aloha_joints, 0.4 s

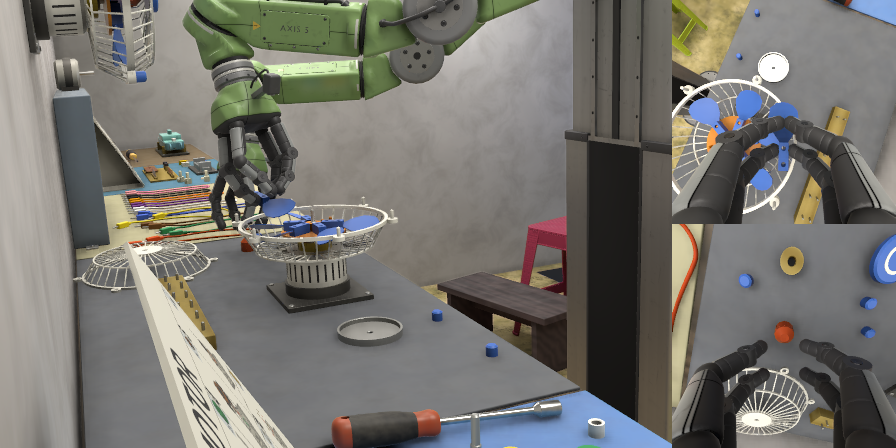R joints 21 -10 49 51 159 100 8, 511 -315 54, 18 11 -98, -51 86 0, 35, tips 18 -26 147, 18 25 147, -18 26 147, -18 -26 147. L joints -26 22 38 39 101 150 -20, 531 49 174, -12 36 -93, 94 35 1, 0, tips 19 7 146, 18 -7 145, -18 -12 147, -18 12 147. Torso joints 842. Base. Camera 753 1069 355, -29 -93 -22, -95 31 -7
[-0.459, 0.390, 0.655, 0.673, 1.770, 2.619, -0.342, 0.00, 0.019, 0.007, 0.146, 0.018, -0.007, 0.145, -0.018, -0.012, 0.147, -0.018, 0.012, 0.147, 0.359, -0.180, 0.861, 0.898, 2.775, 1.738, 0.131, 0.28, 0.018, -0.026, 0.147, 0.018, 0.025, 0.147, -0.018, 0.026, 0.147, -0.018, -0.026, 0.147, 0.842, 0.000, 0.000, 0.000]

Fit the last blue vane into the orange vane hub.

[-0.439, 0.279, 0.838, 0.580, 1.844, 2.774, 0.128, 0.00, 0.019, 0.006, 0.145, 0.018, -0.004, 0.144, -0.018, -0.005, 0.144, -0.018, 0.005, 0.144, 0.359, -0.173, 0.848, 0.891, 2.783, 1.720, 0.137, 0.28, 0.018, -0.026, 0.147, 0.018, 0.025, 0.147, -0.018, 0.026, 0.147, -0.018, -0.026, 0.147, 0.848, 0.000, 0.000, 0.000]
